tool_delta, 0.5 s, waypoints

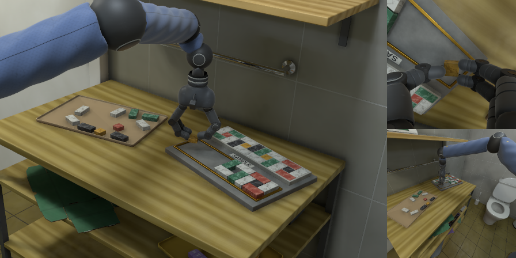R 36 730 1420, -2 100 0, -98 -2 21, 20, tips 0 -22 159, 15 20 161, -15 21 160. Base. Camera 793, 2 44 90, 100 -5 0

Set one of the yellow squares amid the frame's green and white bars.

R578391498500500432485t500504498i500497498m500498499 B500500500
